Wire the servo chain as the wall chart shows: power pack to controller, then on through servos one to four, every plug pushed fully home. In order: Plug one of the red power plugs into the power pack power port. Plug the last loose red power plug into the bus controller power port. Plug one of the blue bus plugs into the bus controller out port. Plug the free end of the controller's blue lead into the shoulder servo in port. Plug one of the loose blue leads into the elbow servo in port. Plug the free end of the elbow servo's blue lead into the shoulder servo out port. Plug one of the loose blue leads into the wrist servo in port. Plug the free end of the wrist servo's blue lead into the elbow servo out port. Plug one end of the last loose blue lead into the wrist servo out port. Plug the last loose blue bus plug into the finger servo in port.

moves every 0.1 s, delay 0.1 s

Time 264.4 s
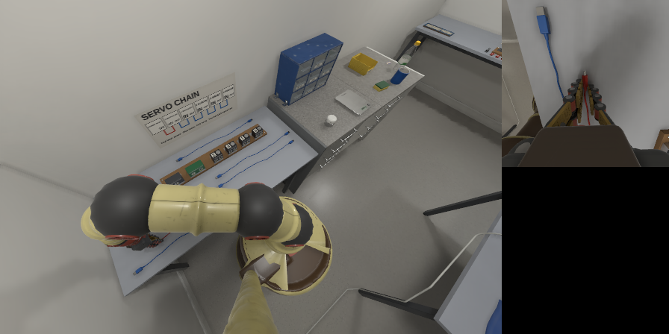C562 R387725267500600500439500579011e452572270

R502487501500506500500
R503476503500513500500
R508467513500523500500
R515466526500531500500
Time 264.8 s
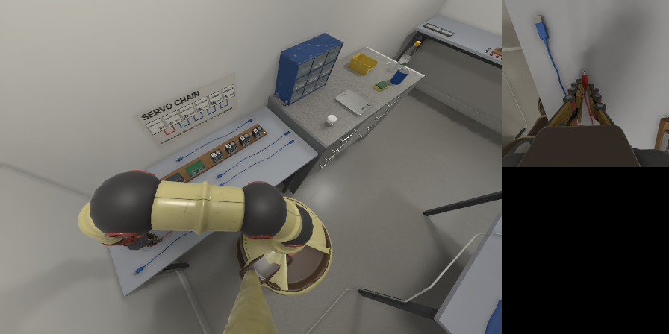C562 R388718269500600500451500587010e455568271

R523474541500535500500
R529485552500535500500
R531491557500535499500
R531491557501534499500
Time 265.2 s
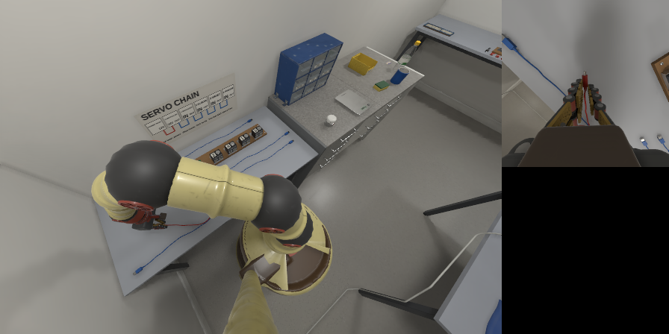C562 R397709287499600499500501600010e464559279

R531491556501534499500
R530492555501534499500
R526496552501534499500
R519503548501532499500
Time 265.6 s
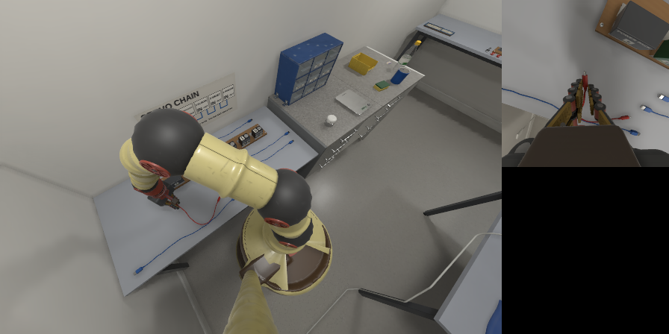C562 R409706311500600499550501587010e472554291

R506513538501527499500
R494520527501520499500
R488515518502511500500
R490505513
